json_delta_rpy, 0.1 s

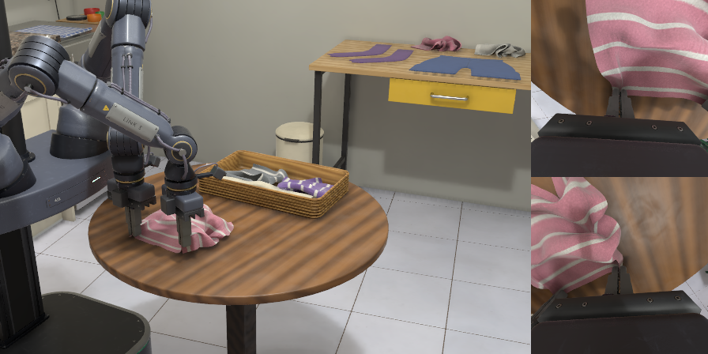R 539 -74 39, 1 0 -100, 87 -49 1, 2. L 386 -55 20, 1 0 -100, 99 -15 1, 2. Camera 1275 -1134 731, -42 82 -39, 89 45 0

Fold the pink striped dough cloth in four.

{"right": {"position": {"x": -0.6, "y": -2.2, "z": 5.1}, "rotation": {"roll": 0.0, "pitch": 0.0, "yaw": 0.5}, "grip": 0.00}, "left": {"position": {"x": 0.4, "y": 3.3, "z": 7.3}, "rotation": {"roll": 0.0, "pitch": 0.0, "yaw": -1.4}, "grip": 0.00}}
